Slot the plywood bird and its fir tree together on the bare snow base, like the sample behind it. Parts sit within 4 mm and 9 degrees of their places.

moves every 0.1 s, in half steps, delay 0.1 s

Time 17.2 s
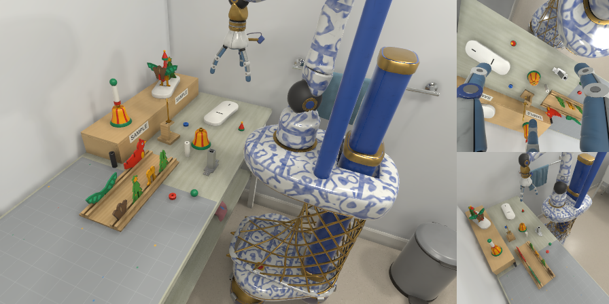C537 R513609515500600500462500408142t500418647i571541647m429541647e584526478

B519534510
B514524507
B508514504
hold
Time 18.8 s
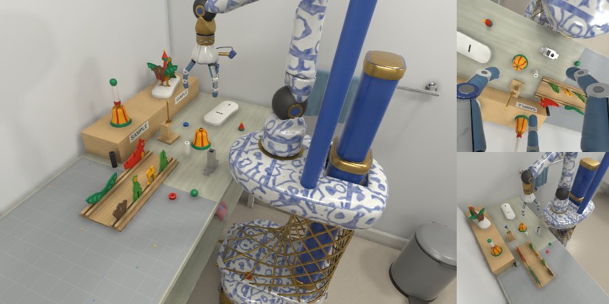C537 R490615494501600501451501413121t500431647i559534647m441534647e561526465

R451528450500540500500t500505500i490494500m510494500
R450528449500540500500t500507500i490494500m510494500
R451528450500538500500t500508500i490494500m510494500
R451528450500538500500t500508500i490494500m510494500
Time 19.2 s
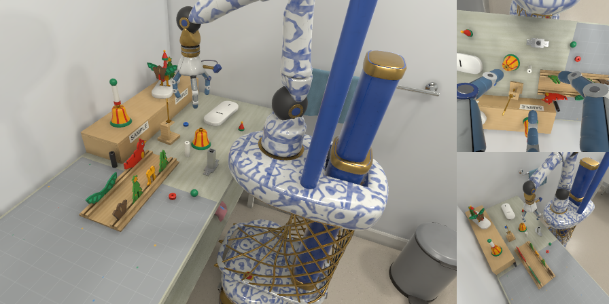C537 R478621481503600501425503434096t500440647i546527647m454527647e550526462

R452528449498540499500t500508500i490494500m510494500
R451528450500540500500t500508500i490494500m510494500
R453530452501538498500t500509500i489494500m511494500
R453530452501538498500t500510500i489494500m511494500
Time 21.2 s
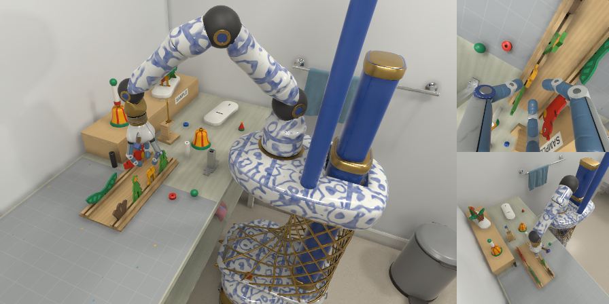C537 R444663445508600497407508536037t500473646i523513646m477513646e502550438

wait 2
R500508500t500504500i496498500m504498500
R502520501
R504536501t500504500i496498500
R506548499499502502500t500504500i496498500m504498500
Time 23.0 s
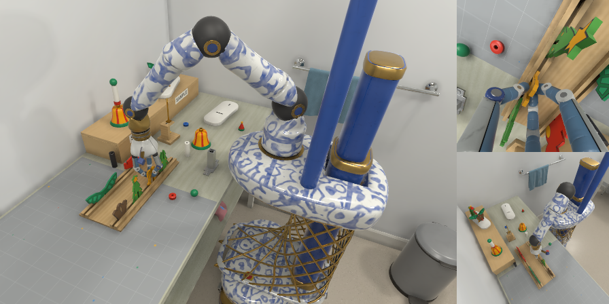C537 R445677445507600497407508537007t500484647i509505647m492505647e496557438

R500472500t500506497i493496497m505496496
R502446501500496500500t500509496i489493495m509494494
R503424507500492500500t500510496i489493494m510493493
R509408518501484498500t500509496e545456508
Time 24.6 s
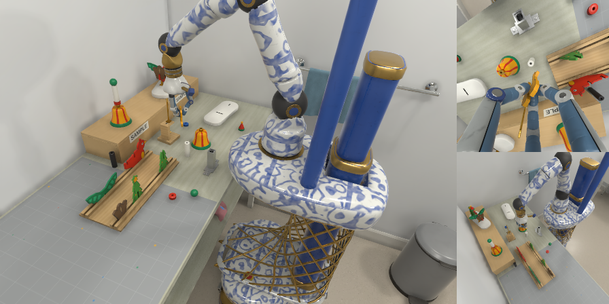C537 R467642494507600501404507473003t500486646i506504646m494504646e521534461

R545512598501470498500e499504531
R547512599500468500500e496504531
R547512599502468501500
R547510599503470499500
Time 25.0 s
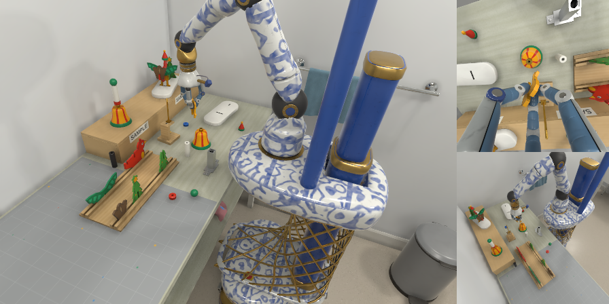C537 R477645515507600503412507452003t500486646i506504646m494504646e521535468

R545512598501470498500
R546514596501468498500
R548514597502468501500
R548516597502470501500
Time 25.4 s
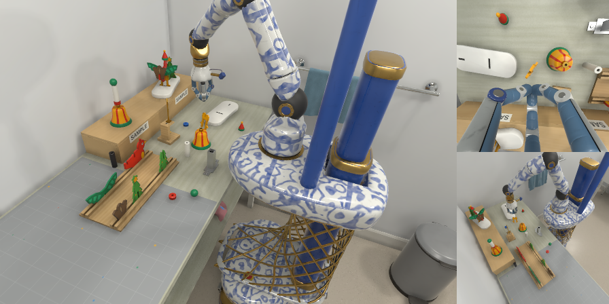C537 R486648536506600504426508434000t500490645i506502645m494502645e520537478

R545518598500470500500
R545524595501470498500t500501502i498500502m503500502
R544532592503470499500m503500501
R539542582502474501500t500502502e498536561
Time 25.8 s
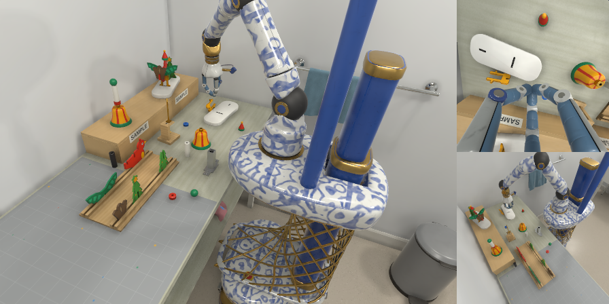C537 R496652557505600505442507419000t500490646i506502647m493502647e521542492

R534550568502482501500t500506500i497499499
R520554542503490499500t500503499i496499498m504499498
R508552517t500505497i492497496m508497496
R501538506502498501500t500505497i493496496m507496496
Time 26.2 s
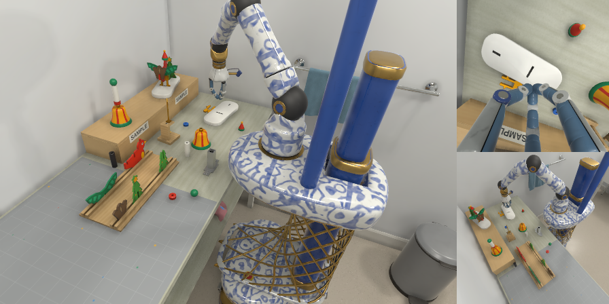C537 R502663569504600506452508413000t500491648i506503648m493503648e520550504

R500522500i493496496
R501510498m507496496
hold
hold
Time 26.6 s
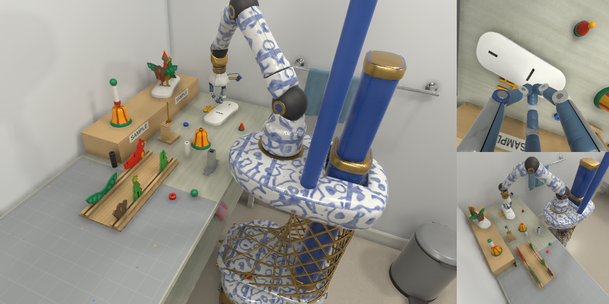C537 R502668569504600507452508412000t500491647i506503648m494503648e519552507

R500500500
hold
Ri494497496m506497496
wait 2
R491500511500504500500
R479500520500508500500
R471504529499518502500i495496497
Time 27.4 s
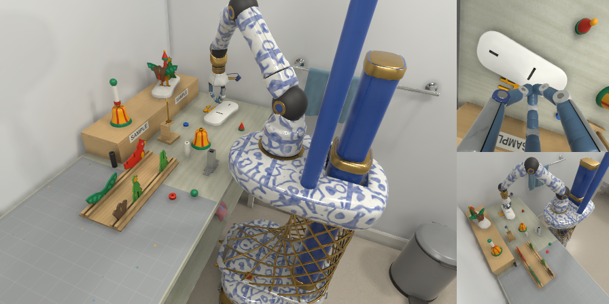C537 R500668571504600507451508413000t500492647i506503647m494503647e519553507

R470508530498528503500
R473510530498536503500
R476510525498538503500
R479510520498538503500m505497497
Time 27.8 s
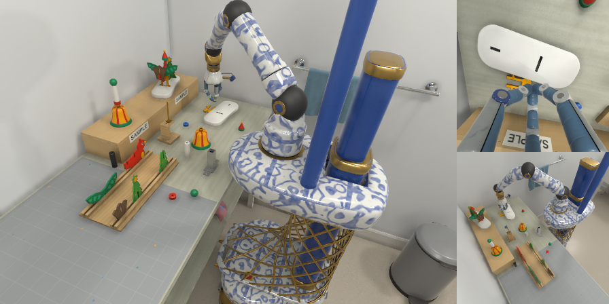C537 R494669577503600504433505426000t500492647i506503647m494503647e515559511

R482512519498538503500
R483516518498540503500
R484520516498540503500
R484524516499538504500
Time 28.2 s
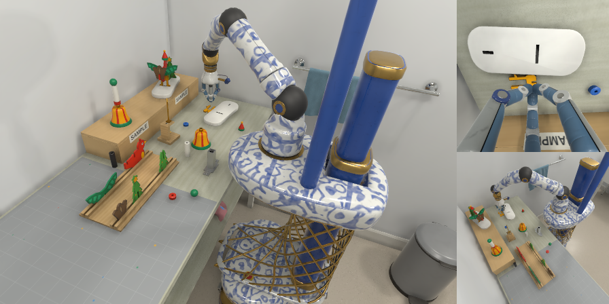C537 R490672581502600501414502448000t500492647i506503647m494503647e512566514

R487530515499534504500
R488542514499522502500e486542514
R491550511499512502500e486544514
R494542506
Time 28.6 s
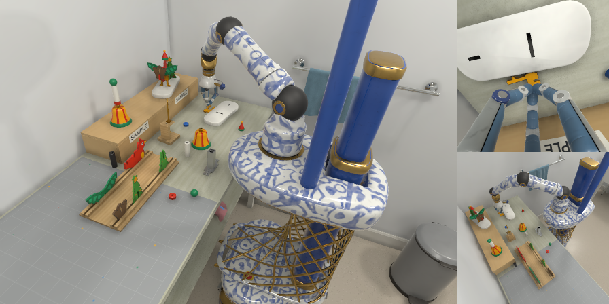C537 R487680584501600500406501467000t500492647i506503647m494503647e509574518

R499526502
R499512502t500504498i496497497
hold
R500500500
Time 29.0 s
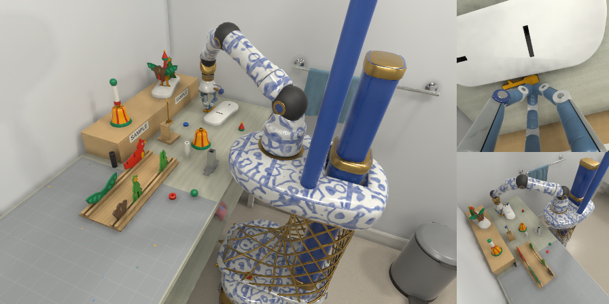C537 R487685584500600500405500468000t500492647i506503647m494503647e508579520

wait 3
R500500500m504496497
R500504500
R500508500
R500508500
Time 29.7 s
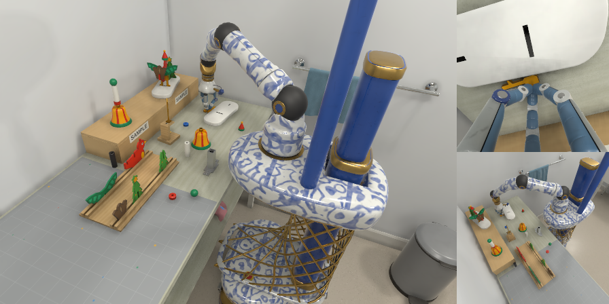C537 R487686584500600500405500468000t500492647i506503647m493503647e508579520

R500508500
R502508501
R502510501
R500500500t500505497i493496496m507496496
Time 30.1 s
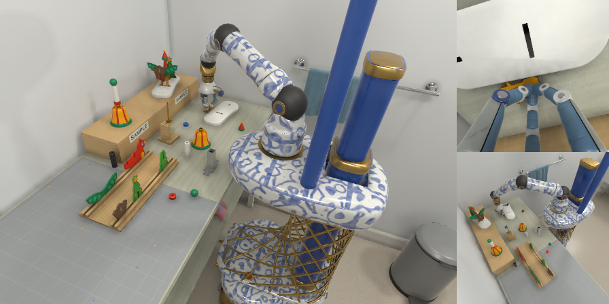C537 R487687584500600500405500468000t500492647i506503647m494503647e508580520

Rt500509495i489493493m511493493
Rt500510495i487492492m513493492
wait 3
Ri487493492m513493492
R495500504t500503498i494497497m506497497
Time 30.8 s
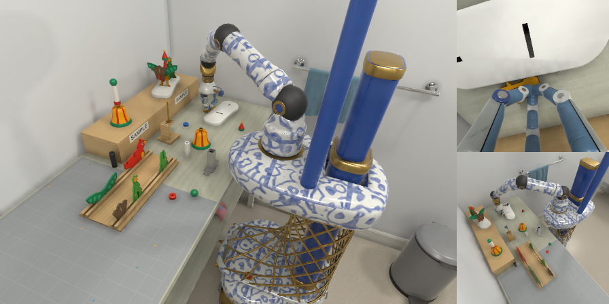C537 R487687584500600500405500468000t500492647i506503647m494503647e508580520

R488500507
R484502509i495497497
R482502509m506497497
R482502509
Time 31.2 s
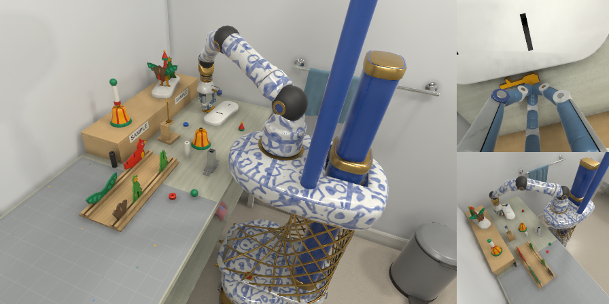C537 R484687586500600500405500468000t500491647i506502647m494503647e507582521

R484502509m505497497
hold
Rt500506497i492496496m507496496
Rt500509495i488494493m511494493
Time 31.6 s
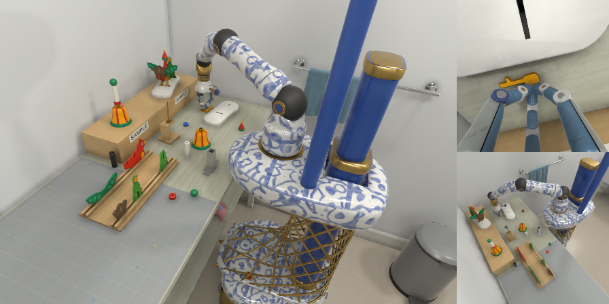C537 R482687587500600500405500468000t500491647i506502647m494502647e507585521

Rt500510495i487493492m513493492
R500500500
R500488500500504500500i487493493
R500476500501510498500m513493493
R502462501501522498500i486493493m514493493
R502456501500528500500i486493492
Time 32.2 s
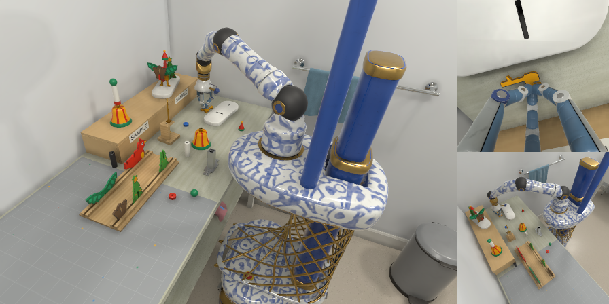C537 R482685587500600500404500472000t500492646i506502647m494502647e507583521

R500462500500522500500t500507497i490495494m510495494
R500474500500512500500t500504498i494497496m506497496
hold
R500496500i495497497m506497497
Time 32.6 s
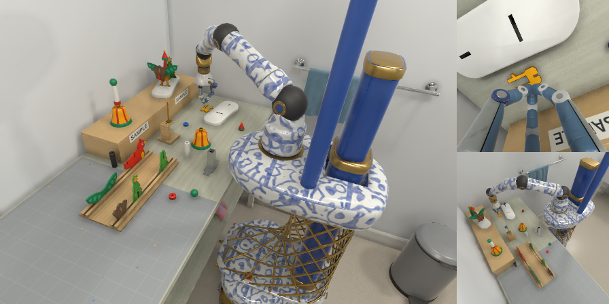C537 R482677587500600500401501487000t500491647i506502647m494502647e507579519

Rm506497497
hold
Rt500504498i495498497m505498497
Rt500493503i505503502m495503502
Rt500473507i528517507m475514507
Rt500442505i543525506m450529505
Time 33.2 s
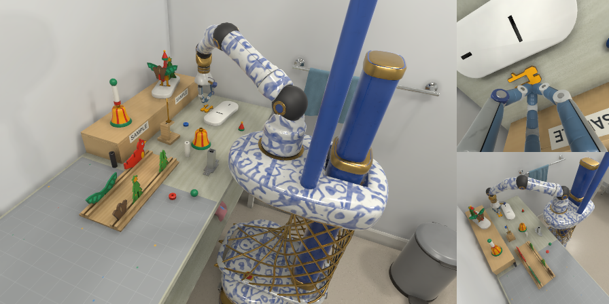C537 R482677587500600500401500487001t500490647i507503648m493503648e507579519

Rt500439498i555532499m447531500
Rt500455494i541524495m455527493
Rt500478494i527516493m476515493
Rt500490496i513508494m487508494
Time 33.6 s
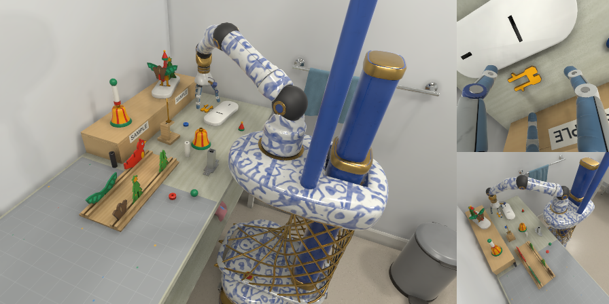C537 R482677587500600500401500487123t500427650i559533652m441533652e507579519

Ri506504497m495503497
Rt500502499i500501499m501500499
Rt500509500i493497500m507497500
Rt500514500i490495500m510495500
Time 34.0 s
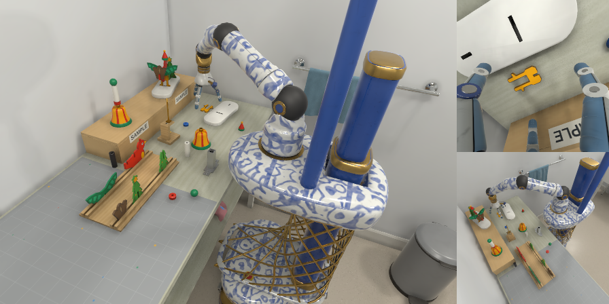C537 R482677587500600500401500487142t500420647i570540647m430540647e507579519

Rt500512499i491495499m509495499
Rt500508499i492495499m509495499
Rt500505500i492495500m509495500
Rt500504500i491494500m510494500
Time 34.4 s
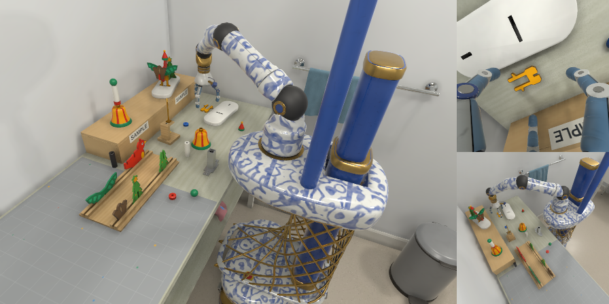C537 R482677587500600500401500487117t500434646i558533647m443533647e507579519

Rt500504500i490494500m510494500
Rt500506500i491495500m510494500
Rt500507500i490495500m510494500
Rt500508500i490495500m510494499
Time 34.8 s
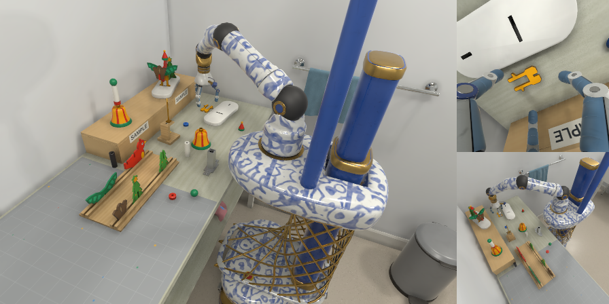C537 R482677587500600500401500487096t500440647i547527647m454527647e507579519

Rt500509500i490494497m510494495
Rt500509500i490494492m510494491
Rt500508500i490494488m506496493
Rt500510497i496498494m504498494
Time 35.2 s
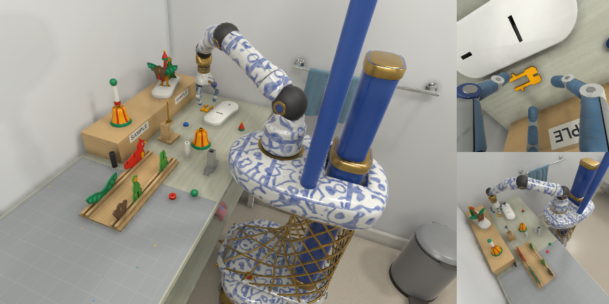C537 R482677587500600500401500487072t500449647i536521644m465520642e507579519

Rt500511492i496498494m503498495
Rt500512489
Rt500508496i497498498m502499499
Rt500503501i494496497m506497497
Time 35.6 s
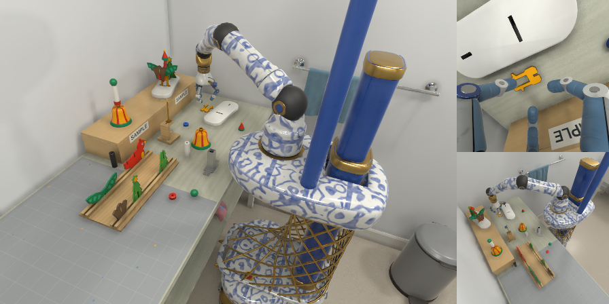C537 R482677587500600500401500487052t500464638i529517635m471517635e507579519

Rt500498501i500500499m500500499
Rt500501495i501501500
Rt500501495
hold
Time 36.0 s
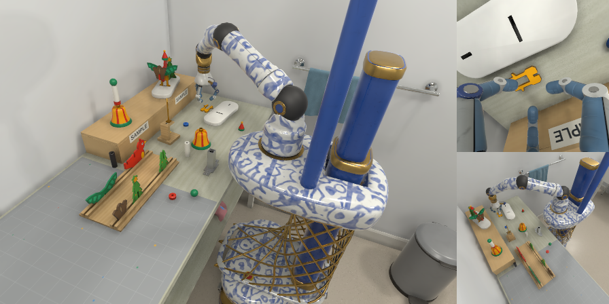C537 R482677587500600500401500487050t500466636i527516634m472516634e507579519

hold
Rt500501499
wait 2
R502508501
R503520499500502500500
R504538501502506501500
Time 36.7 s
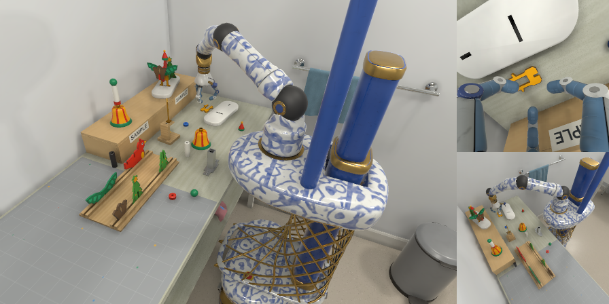C537 R482678587500600500401500487050t500467634i528517634m471517634e507580519

R506550499502510501500
R504548501
R503540499
R500528500
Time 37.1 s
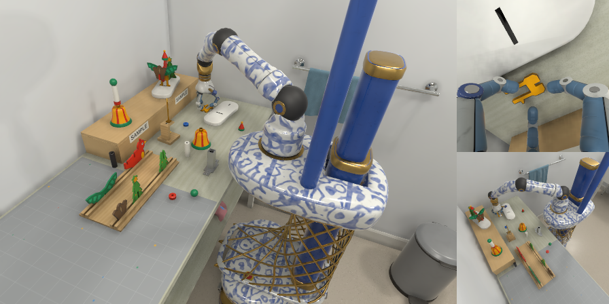C537 R483688587500600501400500492050t500467634i528517634m471517634e506584521

R500518500
R501512498t500499501
hold
hold
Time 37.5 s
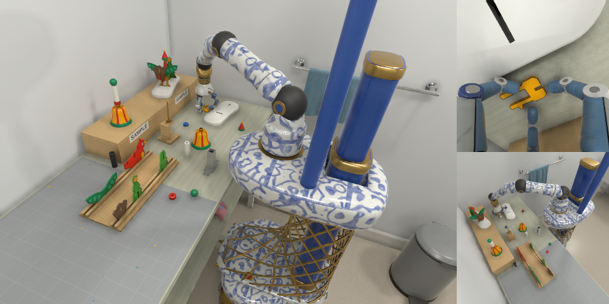C537 R482691587501600501400501492049t500469633i528517634m471517634e506587521

R504502498499502502500t500497501
Rt500496501
hold
hold
R503506499t500496501
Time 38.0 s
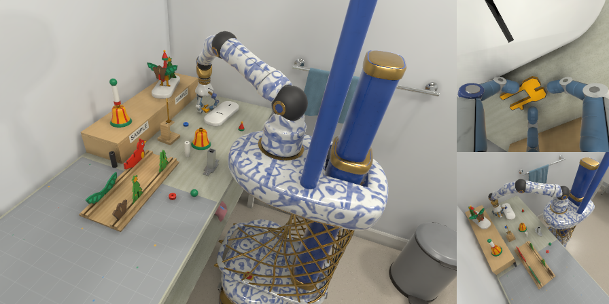C537 R483691587501600501400501492049t500468634i528517634m471517634e506587521

R503508499
R503510499
R504512498t500497501
R504512498
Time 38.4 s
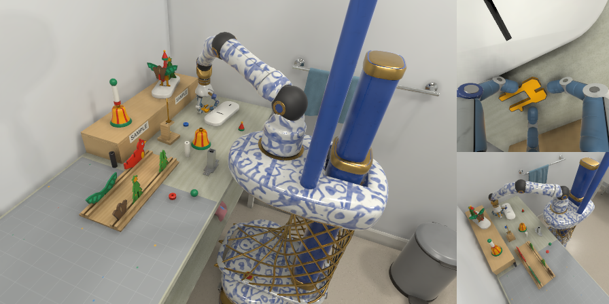C537 R482692588501600501400501492050t500466634i528517634m471517634e506588522

R500498500500500500500t500498501
R503498499i501500501
Rt500500501
R501500498t500501500
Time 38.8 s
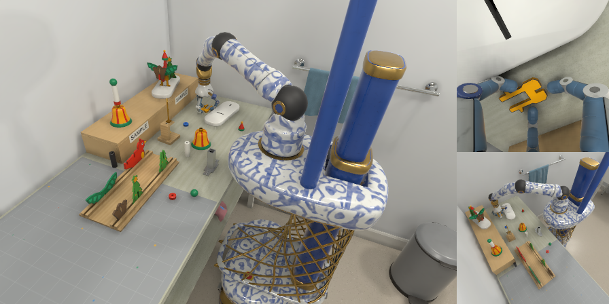C537 R483692588501600501400501492052t500465635i528517634m471517634e506588522

Rt500502499
hold
R500500500499500502500t500504498i498499499m503498499
Rt500505499i496498499m505497499
hold
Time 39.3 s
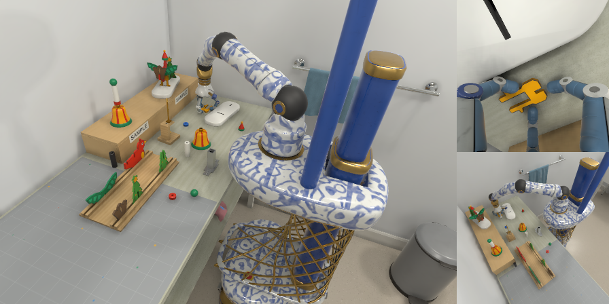C537 R483692587500600500400500492048t500468633i528516634m472516633e506588522

R501500498i497498499m504498499
Ri495497500m505497500
hold
Rt500497500i496497500m499500500
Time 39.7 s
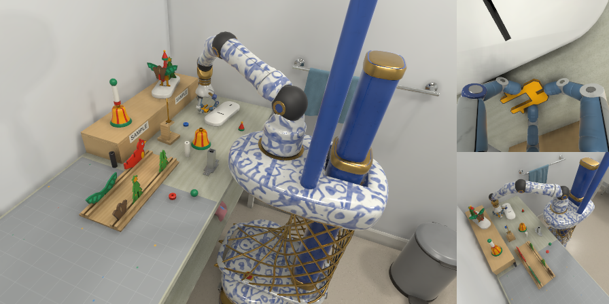C537 R483692587500600500400500492039t500471633i523514633m477514633e506588522

R500502500t500503499i499499499m501499499
Rt500506497i497498497m504497497
Rt500506498i497498497m505497497
R500502500i497499498m504497498
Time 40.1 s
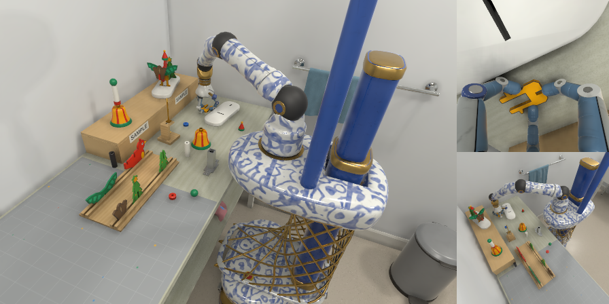C537 R483692587500600500400500492038t500471633i521512632m477514633e506588522

hold
Rm504496498
R500502500i496498498
Rt500505498m505495497
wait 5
R500498500
R500492500
R500488500
R500484500
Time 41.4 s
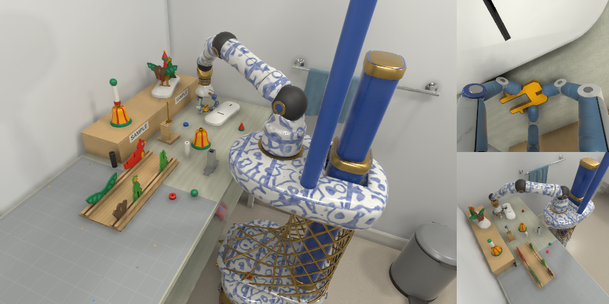C537 R483692587500600500400500492038t500471633i521512632m477514633e506587522

R500482500
R500482500
R500484500
R500486500
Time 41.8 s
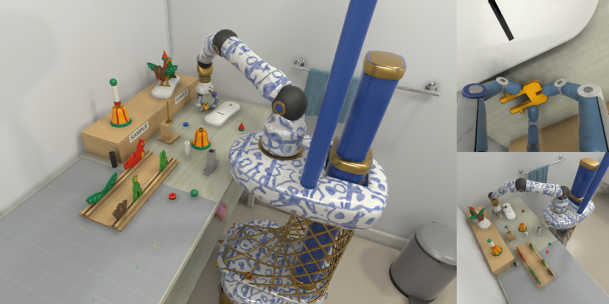C537 R483688587500600500400500492038t500471633i521512632m477514633e507585521

R500486500
R500486500i496499499
hold
hold
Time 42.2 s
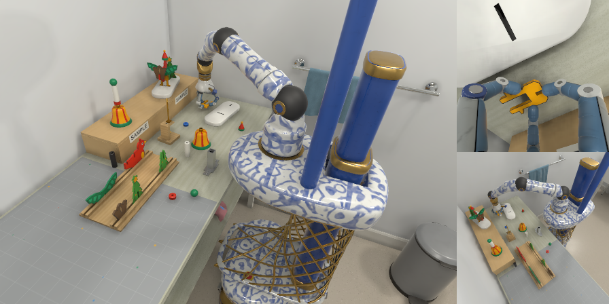C537 R483685587500600500400500492038t500471633i521512632m477514633e507583521

hold
R500486500
R501470498
R499444490500496500500
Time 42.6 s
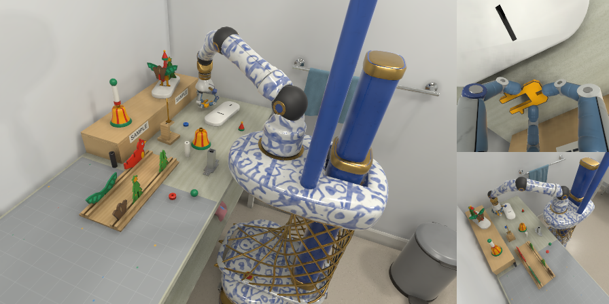C537 R483684587500600500400500492038t500471633i521512633m477514633e507583520

R500424476500492500500
R499418451500486500500
R500424428500482500500
R498440410500478500500
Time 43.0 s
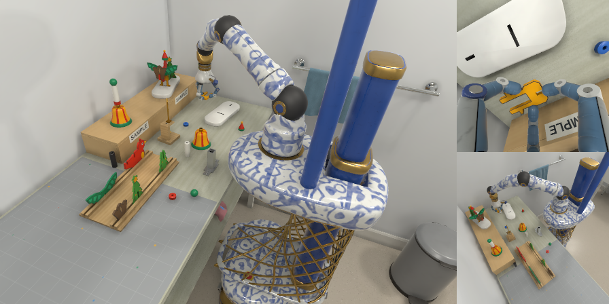C537 R483670582500600501401500486038t500471633i521513633m477514633e508570514

R499456398498476499500e507424425
R499470391498476499500
R498480388498476499500
R499488386498476499500
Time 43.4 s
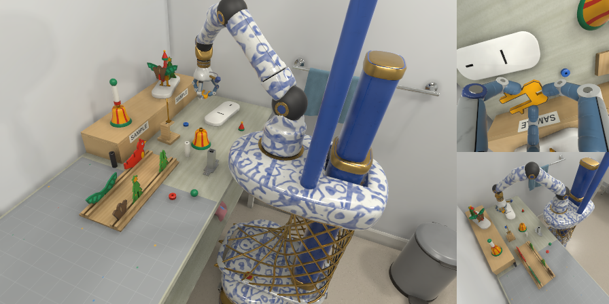C537 R483661564499600501404499472038t500471633i521513633m477514633e511553499

R498492385498476499500
R498496385498478499500
R499498386499478497500
R498498388499476497500
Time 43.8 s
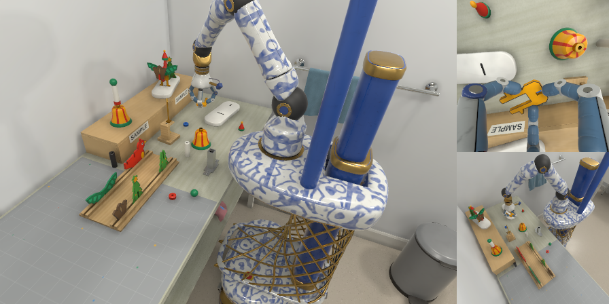C537 R483658537499600501411499454038t500471633i521513633m477514633e516542485

R497498387498476499500
R499498386498476499500
R498498388498478499500
R498498388498478499500
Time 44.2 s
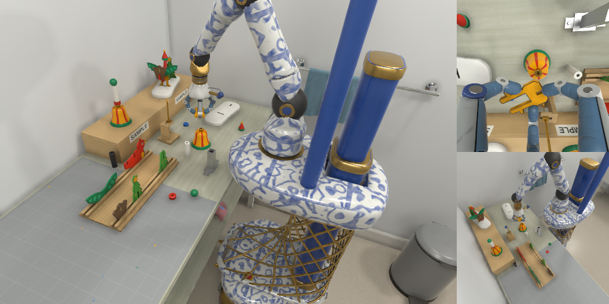C537 R483658513499600502421500439038t500471633i521513633m477514633e522535474

R499500386498476499500
R499498386497476501500
R497498387497478501500i496500498
R497498387498478499500e517492461
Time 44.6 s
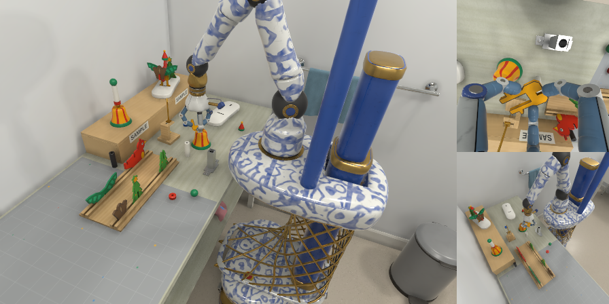C537 R483658488499600501432501426038t500471633i521513633m477514633e528532465

R498498388498476499500e514494461
R498498388498476499500
R498498388497478501500
R499498386497478501500
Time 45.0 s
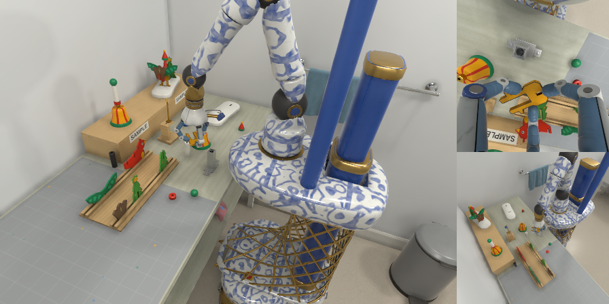C537 R483658464500600501446501416038t500471633i520513632m476514633e531530457

R499498386498476499500
R498498385498476499500
R497498387497476501500
R498498388497478501500
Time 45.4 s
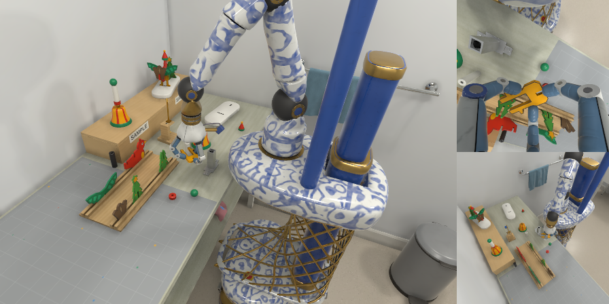C537 R483657440500600501461501408038t500471633i520513632m476514633e531531450

R499498386498478499500
R498500385500476500500
R497500387499476502500
R498504388497478501500
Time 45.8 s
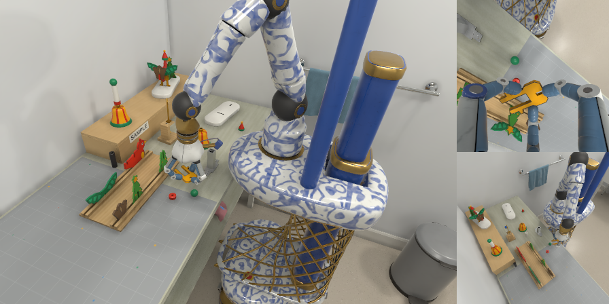C537 R483657419500600501475501403038t500471633i520513632m476514633e529533441

R498508388497478501500e482524444
R498514388497476501500
R499522391498476499500
R497538397498478499500
